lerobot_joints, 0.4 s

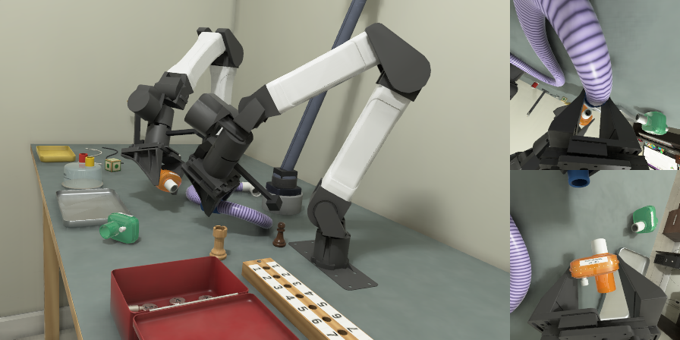R joints 38 0 129 22 76 92, 292 -13 65, 22 49 -85, 72 50 48, 67. L joints 36 -21 145 25 65 -9, 220 103 47, 14 -62 -77, 81 52 -28, 28. Camera 523 897 329, -43 -88 -22, -90 42 10
{"right_j1.pos": 37.7, "right_j2.pos": -0.5, "right_j3.pos": 129.1, "right_j4.pos": 22.3, "right_j5.pos": 75.5, "right_j6.pos": 92.5, "right_grip.pos": 89, "left_j1.pos": 35.9, "left_j2.pos": -21.5, "left_j3.pos": 144.7, "left_j4.pos": 25.3, "left_j5.pos": 65.0, "left_j6.pos": -8.8, "left_grip.pos": 38}

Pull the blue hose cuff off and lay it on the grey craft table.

{"right_j1.pos": 37.7, "right_j2.pos": 0.1, "right_j3.pos": 127.2, "right_j4.pos": 25.7, "right_j5.pos": 75.9, "right_j6.pos": 93.0, "right_grip.pos": 75, "left_j1.pos": 37.9, "left_j2.pos": -22.9, "left_j3.pos": 145.4, "left_j4.pos": 24.6, "left_j5.pos": 68.4, "left_j6.pos": -7.7, "left_grip.pos": 25}
